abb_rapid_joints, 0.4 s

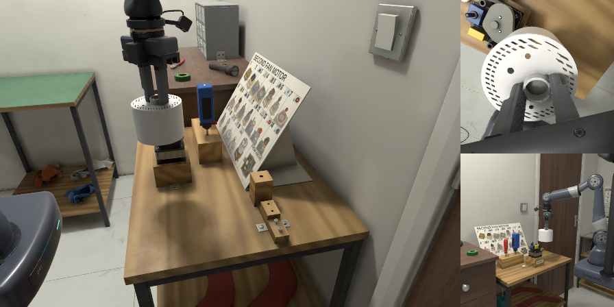R joints -23 16 87 0 77 -21, 420 154 264, 0 0 -100, 69 -72 0, 29. Torso joints 476. Base. Camera 435 -463 468, 20 85 -50, 97 -23 -1
MoveAbsJ [-23.2,15.6,86.9,-0.2,77.4,-20.6], vmax, fine, tool0;
g_MoveTo 29.2;
Set_torso [476.2];
Set_base [0.0,0.0,0.0];

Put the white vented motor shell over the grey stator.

MoveAbsJ [-31.7,22.2,76.1,0.1,81.4,-11.7], vmax, fine, tool0;
g_MoveTo 17.7;
Set_base [0.0,0.2,0.0];
